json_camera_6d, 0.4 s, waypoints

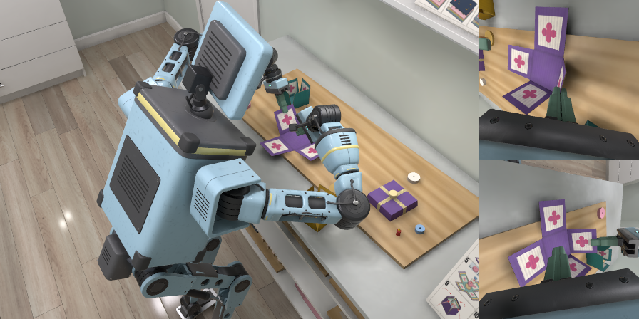R 211 -96 1709, -28 19 94, -48 -88 3, 0. L 170 -190 1856, 33 90 29, -38 -15 91, 0. Base. Camera 1267, -8 -71 -70
{"right": {"position": [0.211, -0.096, 1.709], "rotation": [-0.833, 0.442, -0.333, -0.479, -0.877, 0.031], "gripper": 0.000}, "left": {"position": [0.170, -0.190, 1.856], "rotation": [-0.862, 0.415, -0.290, -0.380, -0.153, 0.912], "gripper": 0.000}, "base": [0.000, 0.000, 0.000]}

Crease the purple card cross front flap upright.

{"right": {"position": [0.183, -0.051, 1.678], "rotation": [-0.889, 0.374, -0.265, -0.402, -0.914, 0.057], "gripper": 0.000}, "left": {"position": [0.138, -0.167, 1.837], "rotation": [-0.530, 0.635, -0.562, -0.684, 0.071, 0.726], "gripper": 0.000}, "base": [0.000, 0.000, 0.000]}
